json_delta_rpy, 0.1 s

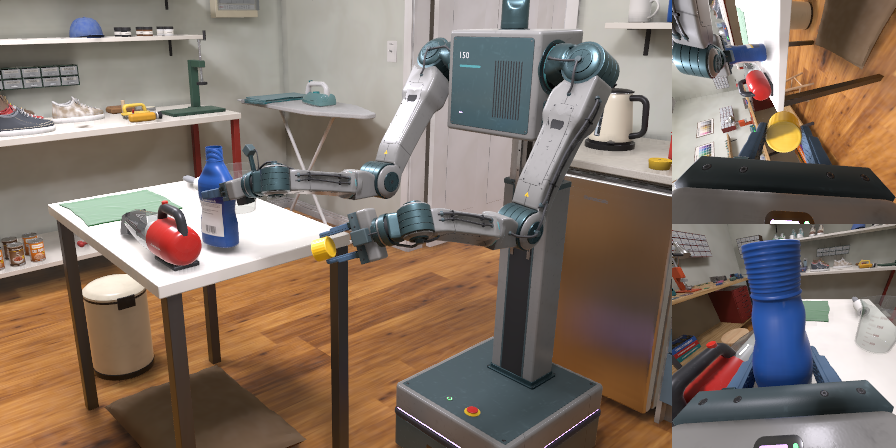R 759 -389 957, 30 -92 -27, -95 -30 -1, 66. L 716 37 909, 46 -80 -38, 2 44 -90, 48. Camera 1521 1070 1389, -59 -74 -31, -78 63 -1

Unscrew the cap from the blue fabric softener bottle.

{"right": {"position": {"x": -0.3, "y": 0.1, "z": -2.5}, "grip": 0.50}, "left": {"grip": 0.35}}
